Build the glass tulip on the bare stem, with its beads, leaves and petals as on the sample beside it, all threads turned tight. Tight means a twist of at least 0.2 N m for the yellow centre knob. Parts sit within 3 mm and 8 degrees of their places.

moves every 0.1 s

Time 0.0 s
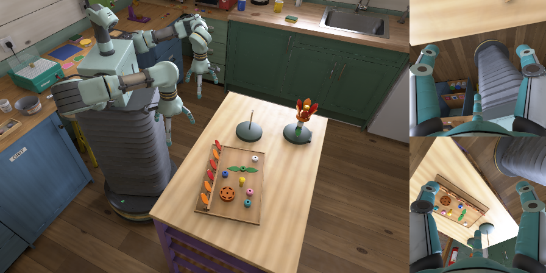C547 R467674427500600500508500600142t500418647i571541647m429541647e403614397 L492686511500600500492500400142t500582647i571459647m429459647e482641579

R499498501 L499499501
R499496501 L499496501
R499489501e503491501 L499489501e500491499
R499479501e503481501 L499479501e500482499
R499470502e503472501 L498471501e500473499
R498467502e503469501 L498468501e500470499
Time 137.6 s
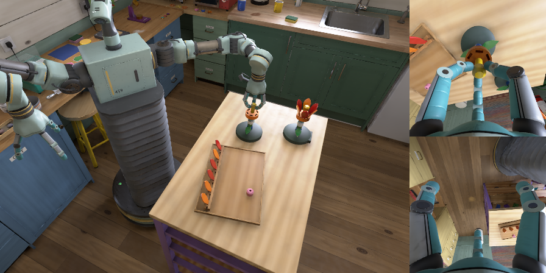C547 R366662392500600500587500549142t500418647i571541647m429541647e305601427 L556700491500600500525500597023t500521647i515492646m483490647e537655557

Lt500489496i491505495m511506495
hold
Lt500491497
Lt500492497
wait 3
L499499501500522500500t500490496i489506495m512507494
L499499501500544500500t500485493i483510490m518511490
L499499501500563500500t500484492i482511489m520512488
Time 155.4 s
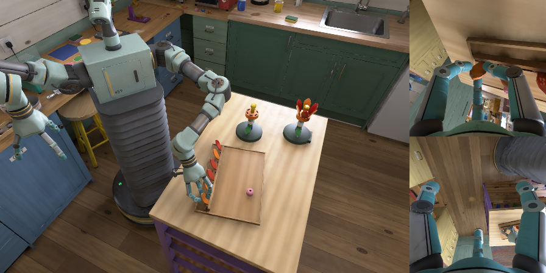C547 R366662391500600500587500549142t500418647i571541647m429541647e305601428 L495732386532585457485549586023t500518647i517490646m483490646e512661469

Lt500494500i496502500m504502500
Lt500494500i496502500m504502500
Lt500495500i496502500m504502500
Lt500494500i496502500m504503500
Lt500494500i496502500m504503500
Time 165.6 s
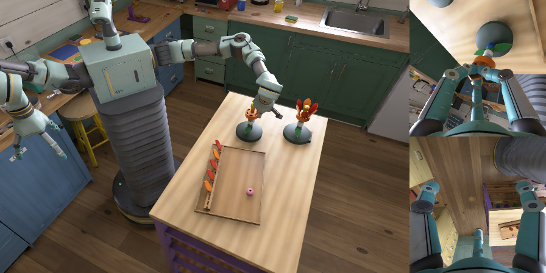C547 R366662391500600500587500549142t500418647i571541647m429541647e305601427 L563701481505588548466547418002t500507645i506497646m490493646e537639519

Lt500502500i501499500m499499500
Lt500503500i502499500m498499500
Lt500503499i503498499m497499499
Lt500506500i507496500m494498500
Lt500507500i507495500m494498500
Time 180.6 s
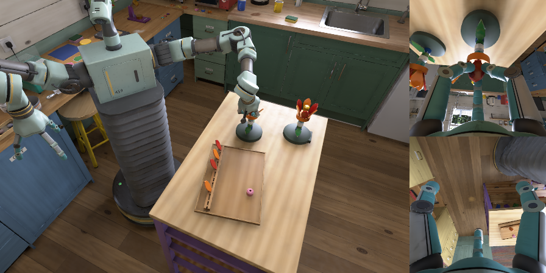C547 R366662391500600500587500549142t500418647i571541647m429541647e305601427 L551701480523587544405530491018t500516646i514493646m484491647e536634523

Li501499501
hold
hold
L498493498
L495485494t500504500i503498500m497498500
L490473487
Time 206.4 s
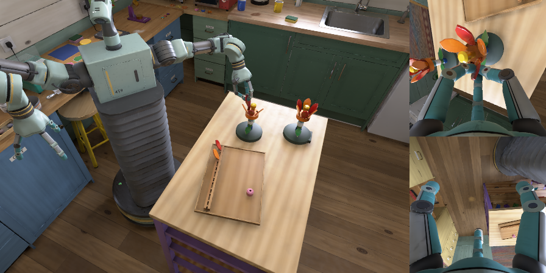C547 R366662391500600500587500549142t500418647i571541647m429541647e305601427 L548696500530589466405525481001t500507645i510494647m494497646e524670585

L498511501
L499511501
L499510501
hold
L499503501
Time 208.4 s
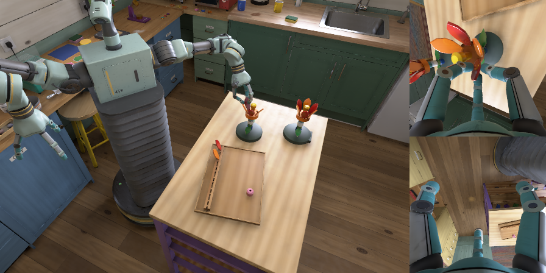C547 R366662391500600500587500549142t500418647i571541647m429541647e305601427 L548701500530589466405525481016t500515646i515491646m487493646e523671586

Lt500502501m498499501
hold
hold
hold
L497493503
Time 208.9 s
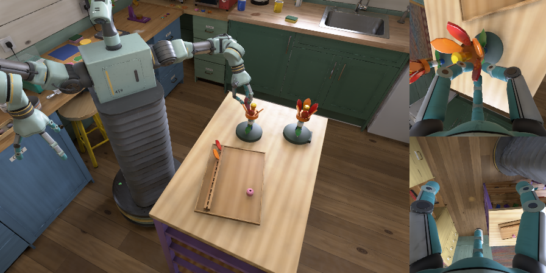C547 R366662392500600500587500549142t500418647i571541647m429541647e305601427 L548701500530589466405525481019t500517646i515491647m485492647e523671586

L494486504t500504500i503498500m497498500
L489473503500501499500e505494494
L484464498501503498500
L477463482504507496500
L472468465508513494500
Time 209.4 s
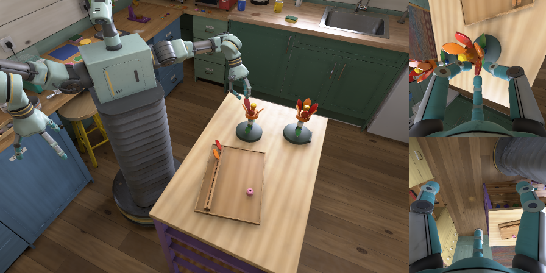C547 R366662392500600500587500549142t500418647i571541647m429541647e305601427 L544692499530589465405526484026t500521646i518490647m482490647e525668584

L470479447513521490500
L469490436517528487500
L469501431519533486500e524422419
L467508430521535486500
L464515433521536487500
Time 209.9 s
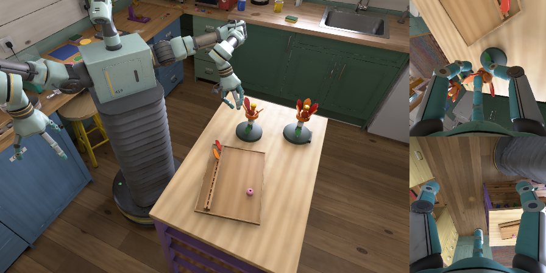C547 R366662391500600500587500549142t500418647i571541647m429541647e305601427 L532689474535590475413541528026t500521646i518489647m482490647e535640559

L460521436522537487500
L455527442522537488500
L452532448523538489500
L450539456523537490500
L451545463523536491500
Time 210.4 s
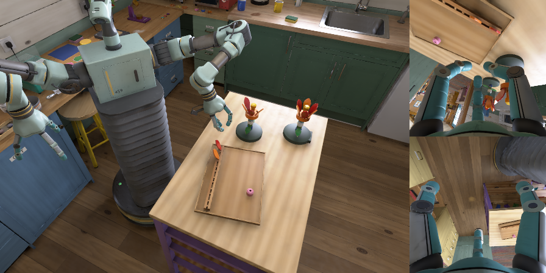C547 R366662391500600500587500549142t500418647i571541647m429541647e305601427 L515700453539591485446536576026t500521646i518489647m482490647e533625520

L458550471520532492500
L467552478517527494500
L478549485512519496500
L487543491508512498500
L494533495504507499500
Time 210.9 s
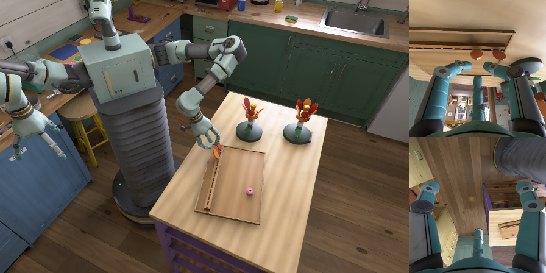C547 R366662391500600500587500549142t500418647i571541647m429541647e305601427 L505718446542590490473523593026t500521646i518489647m482490647e525630493

L498523498
L500513499
L500506501
hold
hold
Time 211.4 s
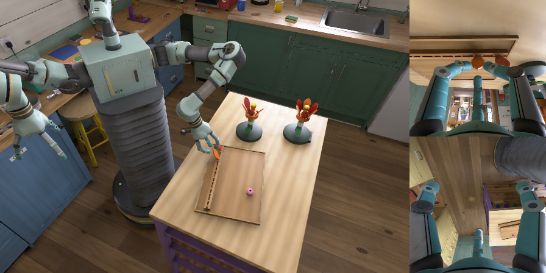C547 R366662391500600500587500549142t500418647i571541647m429541647e305601427 L504724445542590491476521595026t500521646i518489647m482490647e525634490

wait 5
L501499501
hold
hold
L503503502
L505507501500499501500
L507514501
L509517500
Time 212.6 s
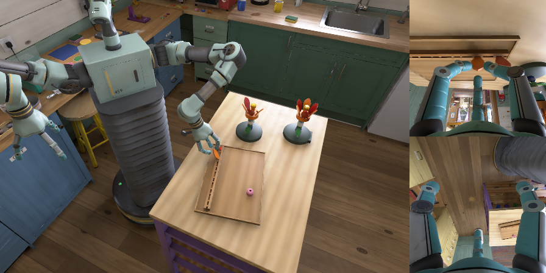C547 R366662391500600500587500549142t500418647i571541647m429541647e305601427 L506726445541591491475521595026t500521646i518489647m482490647e525635490

L509518500
L508515500
L505510500
hold
hold
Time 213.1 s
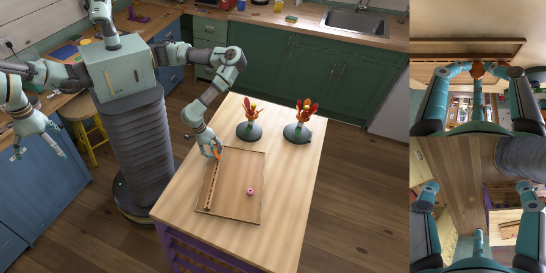C547 R366662391500600500587500549142t500418647i571541647m429541647e305601427 L508732444541591491475521594026t500521646i518489647m482490647e526639490

Lt500496500i496502500m504502500
Lt500495500i495503500m505503500
hold
Lt500495500i495503500m505503500
Lt500495500i495503500m505503500
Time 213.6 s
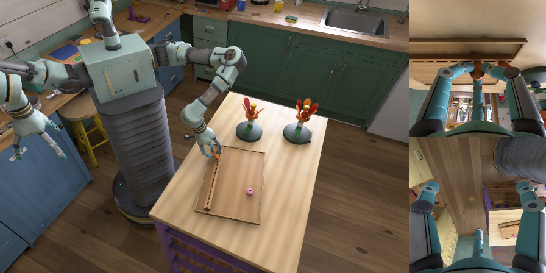C547 R366662391500600500587500549142t500418647i571541647m429541647e305601427 L508732444541591491475521594015t500516646i514492647m487493647e526639490

Lt500495500i495503500m505503500
Lt500495500i495503499m505503499
Lt500501500i494503499m501500499
Lt500501500i494503499
Li494503499
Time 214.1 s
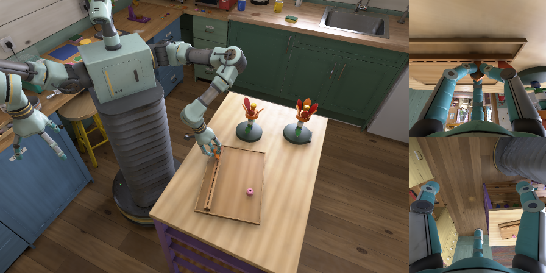C547 R366662391500600500587500549142t500418647i571541647m429541647e305601427 L508732444541591491475521594008t500513647i508496647m488494648e526639490

Lt500492497i492504495m510505495
Lt500486494i486507490m518510490
Lt500483491i481510485m524513485
hold
hold
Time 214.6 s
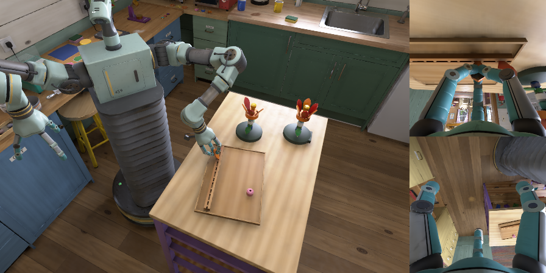C547 R366662391500600500587500549142t500418647i571541647m429541647e305601427 L508732444541591491475521594001t500508646i506498646m490495647e526639490

hold
L500492501
L500484502
L502471504
L504459507498497501500
L511448515494489503500
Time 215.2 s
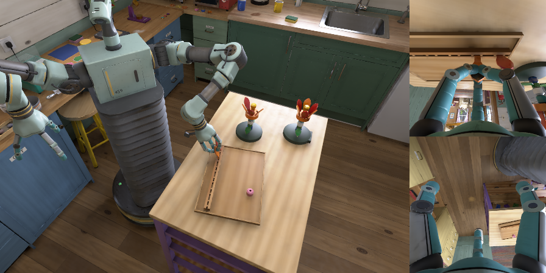C547 R366662391500600500587500549142t500418647i571541647m429541647e305601427 L509725445541591491474521594001t500508645i506498646m490495647e527635493

L517441523488478506500
L523442529481463510500
L526447533475451513500
L527454534472442516500
L526460533472438518500
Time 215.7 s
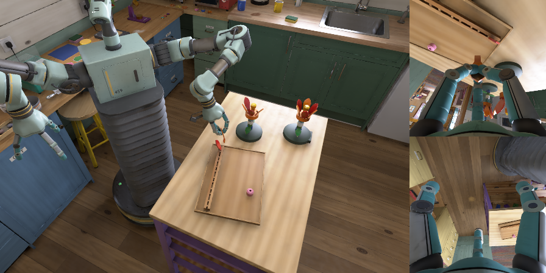C547 R366662391500600500587500549142t500418647i571541647m429541647e305601427 L515706453536593487439534572001t500508645i506498646m490495647e534629518

L526464533473436519500
L526466533474436520500
L527468534476435521500
L527469535477435523500
L528470535479434524500
